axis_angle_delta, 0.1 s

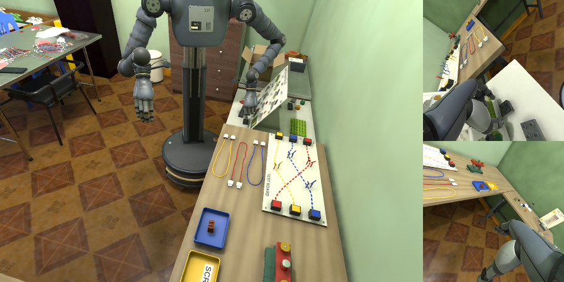R 497 -269 261, 0 0 -100, 100 0 0, 96, tips 15 -12 123, 21 106 124, 4 106 125, -13 107 122, -28 104 102. L 293 266 64, -1 15 -99, -93 36 7, 27, tips 15 -18 125, 15 -76 126, 6 -44 74, -10 -40 66, -21 -39 59. Base. Camera 1345 -195 845, -72 18 -67, 18 98 7

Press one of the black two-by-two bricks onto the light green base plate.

right position: 0.0 0.0 0.0
left position: 0.0 0.0 -1.8; rotation: -0.06 0.14 -0.99 0.2; gripper: 2.6; thumb: 0.0 0.0 0.0; index: 0.0 0.0 0.0; middle: 0.0 0.0 0.0; ring: 0.0 0.0 0.0; little: 0.0 0.0 0.0
base: 0.0 0.0 0.0
